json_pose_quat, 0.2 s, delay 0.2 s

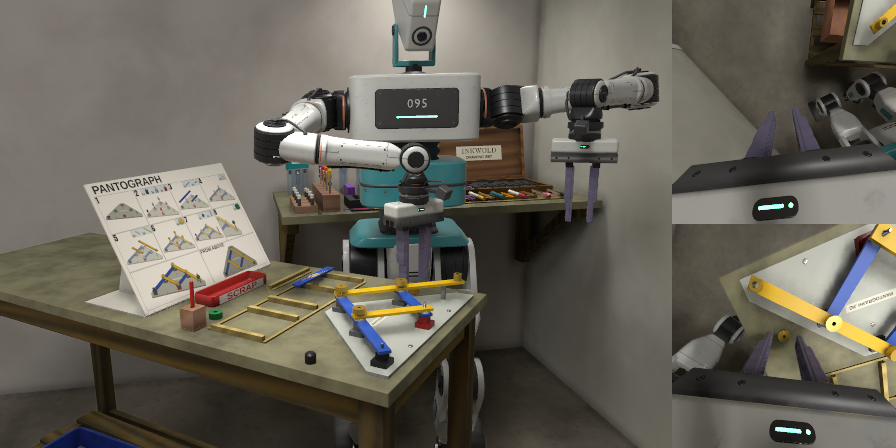R 367 -30 43, 0 0 -100, 52 -85 0, 43. L 351 328 168, 0 0 -100, -32 -95 0, 31. Base. Camera 1601 -176 435, -98 -2 -22, -1 100 -2
{"right": {"position": [0.367, -0.030, 0.043], "rotation": [0.002, -0.963, -0.270, -0.001], "gripper": 0.043}, "left": {"position": [0.351, 0.328, 0.168], "rotation": [0.001, 0.987, -0.162, 0.000], "gripper": 0.031}, "base": [0.000, 0.000, 0.000]}

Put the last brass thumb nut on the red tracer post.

{"right": {"position": [0.367, -0.031, 0.034], "rotation": [0.000, -0.962, -0.273, 0.000], "gripper": 0.044}}
